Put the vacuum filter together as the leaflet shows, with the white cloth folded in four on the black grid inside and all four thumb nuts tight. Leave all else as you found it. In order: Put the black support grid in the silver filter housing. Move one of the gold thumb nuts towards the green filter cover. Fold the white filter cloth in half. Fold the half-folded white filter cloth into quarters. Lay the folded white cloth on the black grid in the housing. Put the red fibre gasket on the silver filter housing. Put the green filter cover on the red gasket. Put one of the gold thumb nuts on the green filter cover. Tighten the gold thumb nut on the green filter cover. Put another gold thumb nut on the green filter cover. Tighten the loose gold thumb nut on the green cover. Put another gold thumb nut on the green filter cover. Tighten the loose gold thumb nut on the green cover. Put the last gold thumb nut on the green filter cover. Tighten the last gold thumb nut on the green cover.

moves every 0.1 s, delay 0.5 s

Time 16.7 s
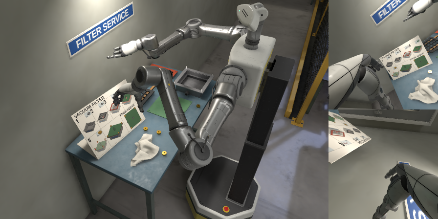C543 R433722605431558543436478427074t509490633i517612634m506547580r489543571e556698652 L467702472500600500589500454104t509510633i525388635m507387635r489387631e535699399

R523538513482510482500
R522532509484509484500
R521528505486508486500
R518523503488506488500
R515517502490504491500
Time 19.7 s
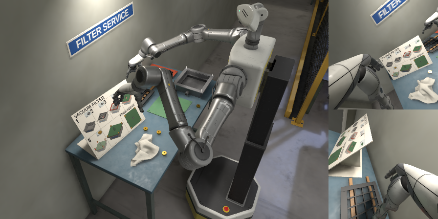C543 R456767621500600500405500470072t509491633i516611634m506547580r489543571e564709657 L467702472500600500589500454104t509510633i525388635m507387635r489387631e535699399

R502511500t500501500i500497500m501500500r500501500
R501510500t500501499i500498499m500500501
R501510501t500500499m500500501
R502510501i500497499
R502510501t501504500i500495500
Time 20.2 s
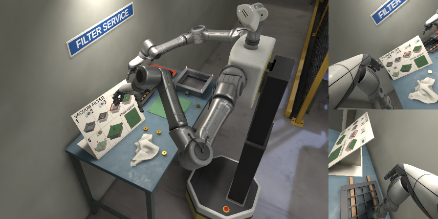C543 R456771621500600500405500470066t509495634i516607636m506547580r489543571e564710656 L467702472500600500589500454104t509510633i525388635m507387635r489387631e535699399

R502510500t501504500i500494500
R502511500t501504500i500495500
R502511500t501504500i500495500
R501510500t501504500i500496500
R501510500t501504500i500496500
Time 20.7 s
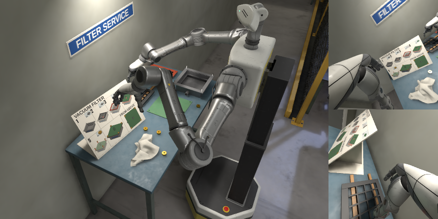C543 R456778621500600500405500470057t510500634i516600635m507547580r489544571e564714655 L467702472500600500589500454104t509510633i525388635m507387635r489387631e535699399

R501510500t501504500i500496500
R502511501t501504500i500495500
R502510500t501504500i500496500
R502510500t501505500i500495500
R502510500t501507500i500496500
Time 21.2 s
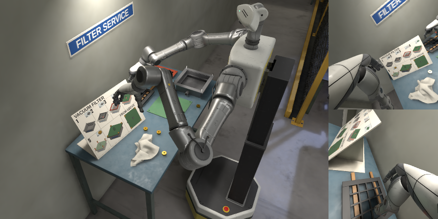C543 R456783621500600500405500470048t511506634i517592635m507547580r489544571e564717653 L467702472500600500589500454104t509510633i525388635m507387635r489387631e535699399

R502511501t500503500i500496500
R501510500t500511499i501487498m500500497r500500498
R501510500t500499500i500498500m500499500r500499500
R502510500t500500501i499498500m500500501
R502510500t500501501i499500501
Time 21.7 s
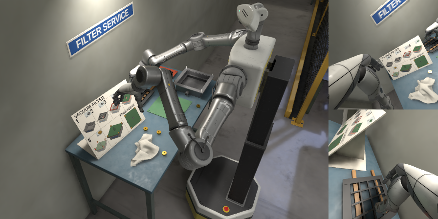C543 R456789621500600500405500470036t512513634i517585635m507547580r489544571e564721651 L467702472500600500589500454104t509510633i525388635m507387635r489387631e535699399

R502508501t501504500
R502505501t501506499
Ri500498500
Rt501510498i501491498m500500498r500501498
Rt500501501i500499500m499500500r500501500
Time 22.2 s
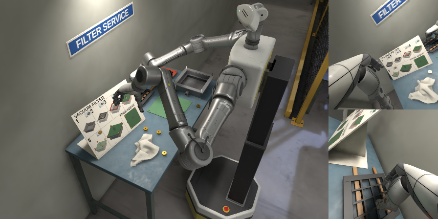C543 R456795621500600500405500470029t513517634i516578635m507547580r489543571e564724649 L467702472500600500589500454104t509510633i525388635m507387635r489387631e535699399

Rt500501501i500498500m500500501
R501500500t499497501i499503501m500500501
R501506500t500501500
R502514500t500502500i499500500
R503522501i500499500
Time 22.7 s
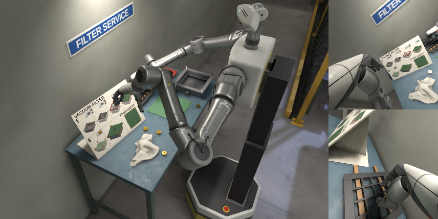C543 R456797621500600500405500470018t515526633i517574635m507547580r489543571e564725648 L467702472500600500589500454104t509510633i525388635m507387635r489387631e535699399

R503526501
R503522501
R502513500
R502505501
hold
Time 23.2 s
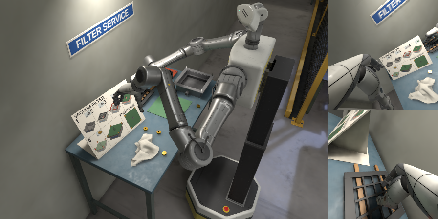C543 R456801621500600500405500470017t515527634i516574635m507547580r489544571e563726647 L467702472500600500589500454104t509510633i525388635m507387635r489387631e535699399

hold
R501499500
hold
hold
Rt500502500i500498500
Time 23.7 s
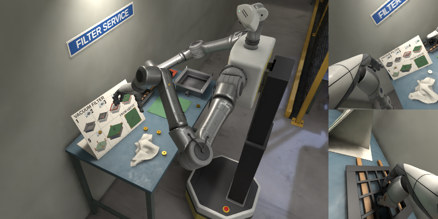C543 R456810621500600500405500470016t515528634i516574636m507547580r489544571e563730642 L467702472500600500589500454104t509510633i525388635m507387635r489387631e535699399

Rt501505500i500495500
Ri500495500
Rt501505500i500494500
Rt500504500i500494500
Rt501504500i501494500
Rt501504500i500499499
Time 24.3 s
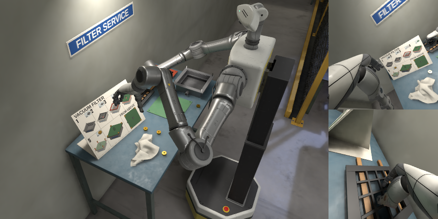C543 R456810621500600500405500470015t515529634i517573636m507547580r489544571e563730642 L467702472500600500589500454104t509510633i525388635m507387635r489387631e535699399

Rt501504500
Rt500505498i501492498
Rt501515495i503480494m500500497r500500497
Rt502524490i505471488
Rt503527489i505472488m500500496r500500497
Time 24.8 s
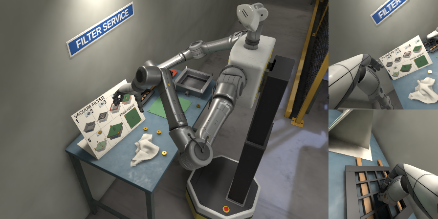C543 R456810621500600500405500470004t516536634i517565636m507547580r489544571e563730642 L467702472500600500589500454104t509510633i525388635m507387635r489387631e535699399

Rt503528488i505474488m500500497r500500497
Rt503527489m500500497r500500497
Rt503527489m500500497r500501497
Rt503527488m500500497r500501497
Rt503527488m500500497r500501497
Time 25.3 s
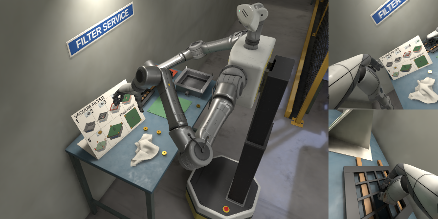C543 R456810621500600500405500470001t516537634i518561635m507547577r489544568e563730642 L467702472500600500589500454104t509510633i525388635m507387635r489387631e535699399

R502497500t503527488m500500497r500501497
R502493500t503527489m500500497e497493502
R502486500t503527489m500500497r500501498e498491506
R505474501t503527489m500501498
R509463503t503527489m500501498
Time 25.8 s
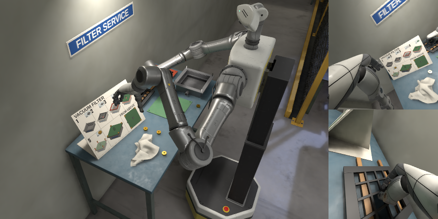C543 R456810621500600500405500470001t516538634i517561635m507547572r489545563e563730642 L467702472500600500589500454104t509510633i525388635m507387635r489387631e535699399

R516454505t503527489
R524451506t503527489
R534454509t503527489
R542462512t503527489
R550476515t503527489e539487534
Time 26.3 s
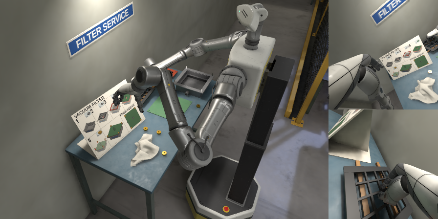C543 R457803622500600500405500470001t516538634i517561635m507548569r489546560e564728646 L467702472500600500589500454104t509510633i525388635m507387635r489387631e535699399

R555489516t503527489e544491531
R559497516t503527489e547494528
R560499516t503527489
R559500517t503527489
R559500517t503527489
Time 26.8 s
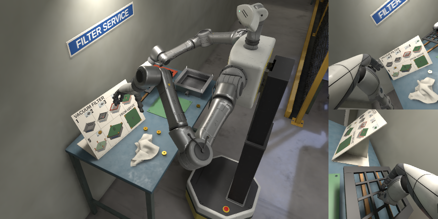C543 R475781627499600501404499470001t516538634i517561635m507549568r489546560e581718667 L467702472500600500589500454104t509510633i525388635m507387635r489387631e535699399

R559500517t503527489
R559500516t503527489
R559500517t503527489
R559500517t503527489
R559499517t503527489
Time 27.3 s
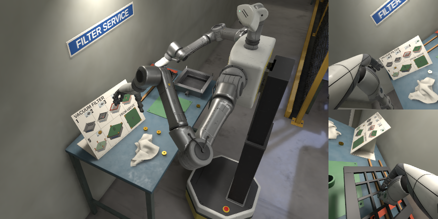C543 R501780634499600501404499470001t516538634i517561635m507549568r489546560e602717678 L467702472500600500589500454104t509510633i525388635m507387635r489387631e535699399

R559500516t503527489
R559500516t503527489
R558501516t503527489
R550507514t503527489
R538515510t503527488
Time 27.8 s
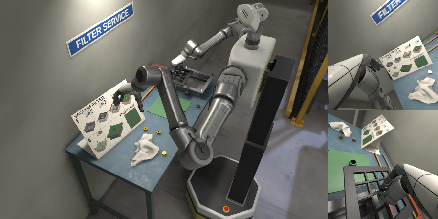C543 R530780643499600500405499470001t516538634i517561635m507549568r489546560e630710684 L468702472500600500589500454104t509510633i525388635m507387635r489387631e535699399

R522523506t503527488
R509525502t503527489
R502520500t503527489
R500513500t503527489
R501506499t503527489
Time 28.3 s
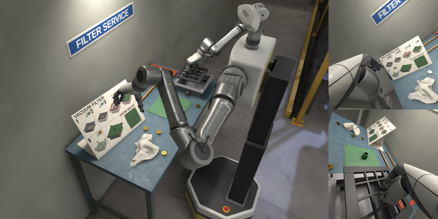C543 R557782650499600500405499470001t516538634i517561635m507549568r489546560e656695683 L468702472500600500589500454104t509510633i525388635m507387635r489387631e535699399

R502501499t503527489
Rt503527489
Rt503527489
Rt503527489
Rt503527489
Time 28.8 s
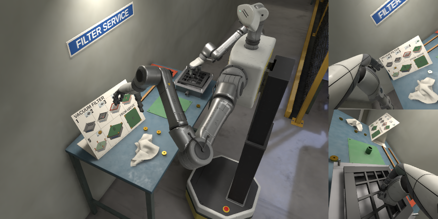C543 R561793651500600500405500470001t516538634i517561635m507549568r489546560e659701682 L467702472500600500589500454104t509510633i525388635m507387635r489387631e535699399

R500499499t503527488
Rt503527488
Rt503527489
Rt502527489
Rt502527489
Rt502527489
Rt503527489
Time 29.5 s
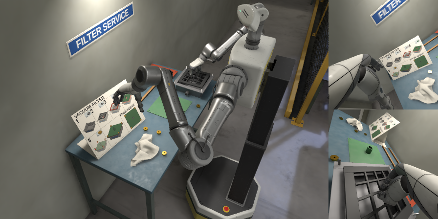C543 R561793651500600500405500470001t516538634i517561635m507549568r489546560e659701682 L468702472500600500589500454104t509510633i525388635m507387635r489387631e535699399

R501500500t503527488
R500500500499501501500t503527488
R500501500499502502500t502527488
R501502499499502502500t502527489
R501504499500502502500t502527489
R501505500500501502500t502527489
R501505500t502527489
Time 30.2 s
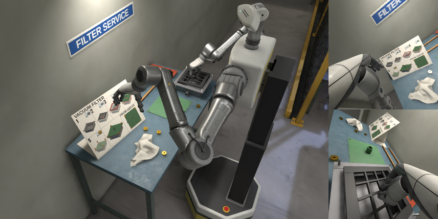C543 R561793651500600500405500470001t516538634i517561635m507549568r489546560e659701682 L468702472500600500589500454104t509510633i525388635m507387635r489387631e535699399

R501505500t502527489
R501505499t502527488
R501505499t502527488
R501505500t502527488
R501505500t502527489
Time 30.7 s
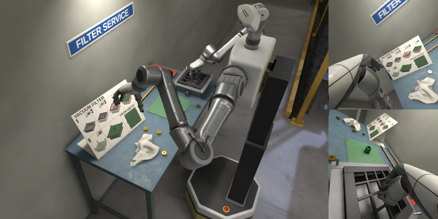C543 R560795651497600499404496473001t516538634i517561635m507549568r489546560e661705680 L468702472500600500589500454104t509510633i525388635m507387635r489387631e535699399

R501505500t502527489
R501505500t502527489
R501505500t502527489
R501505499t502527489
R501504499t502527488
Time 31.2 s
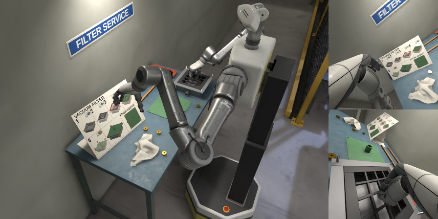C543 R560798651496600499404496473001t517538633i517561635m507549568r489546560e661708680 L468702472500600500589500454104t509510633i525388635m507387635r489387631e535699399

R501504500t502527488
R501505500t502527488
R501505500t502527489
R501503499t502527489
Rt502527489
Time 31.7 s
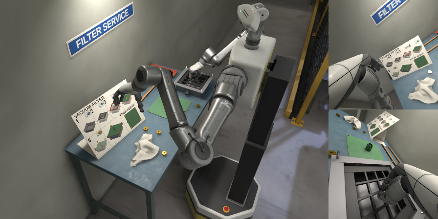C543 R560801651496600499404496473001t516538634i517561635m507549568r489546560e660710679 L468702472500600500589500454104t509510633i525388635m507387635r489387631e535699399

R501500500t502527489
Rt502527489
Rt502527489
R501501500t501518494i503483493
Rt500504499i501496499
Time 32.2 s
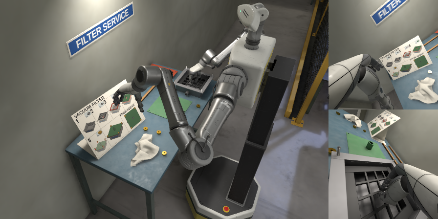C543 R560804651496600499404496473001t517538634i517561635m507549568r489546560e660712679 L468702472500600500589500454104t509510633i525388635m507387635r489387631e535699399

Rt500499500i500501500
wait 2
Rt500499500i500501500
R501500500t499497500i499503500
Rt499493500i499509500m500499505r500498504
Rt499492500i499509499r500499506
Rt499497500i499505500m500499508r500499506
R501497500i500501500m500500505r500499506
R501492500m500501504r500499505
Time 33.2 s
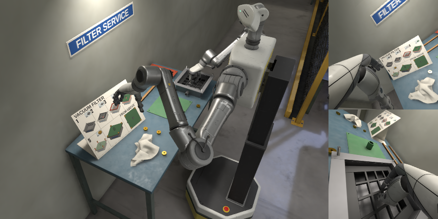C543 R560804651496600499404496473006t516534634i517565635m507549568r489546560e660713679 L468702472500600500589500454104t509510633i525388635m507387635r489387631e535699399

R501484500500500499500m500500502e496485505
R500472499i500499500m500500502e496476507
R499463499501500498500m500500502e495469508
R495460496501500498500m500500502e493470508
R487459494501501498500t500499500i500501500e487475508
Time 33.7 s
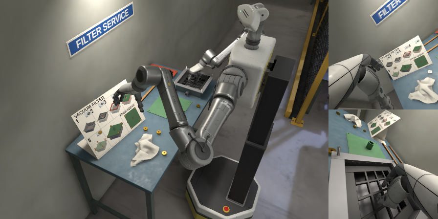C543 R560803651496600499404496473015t515529634i516573635m507547576r489544569e660712679 L468702472500600500589500454104t509510633i525388635m507387635r489387631e535699399

R473460488500505499500m499500501
R461461484500508499500t500497500i500503500
R454464480500508500500m500500501
R452466479500508500500t500497500i500503500
R452467479500508500500
